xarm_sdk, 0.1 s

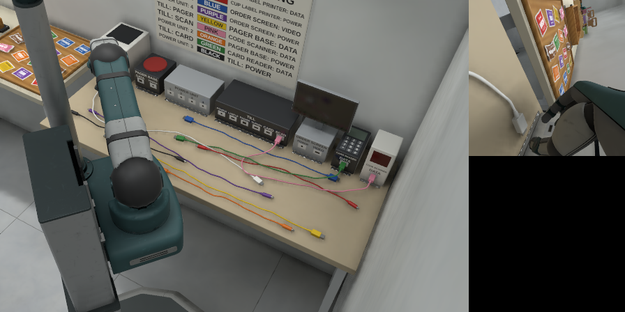R 139 773 894, 48 29 -83, -53 85 -1, 15, tips 15 25 124, 16 68 125, 6 43 75. Base. Camera -56 -688 2039, 31 60 -74, 92 -39 6
arm.set_servo_cartesian([138.7, 773.4, 894.0, -179.6, 34.1, -147.7])
arm.set_gripper_position(136)
arm.move_thumb(15.2, 25.5, 124.0)
arm.move_index(15.7, 68.2, 125.1)
arm.move_middle(6.3, 43.4, 74.7)
base.move(0.0, 0.0, 0.0)

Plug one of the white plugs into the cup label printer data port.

arm.set_servo_cartesian([135.9, 771.4, 891.4, -180.1, 33.2, -148.6])
arm.set_gripper_position(139)
arm.move_thumb(15.1, 25.2, 124.0)
arm.move_index(15.6, 68.4, 125.1)
arm.move_middle(6.3, 43.5, 75.1)
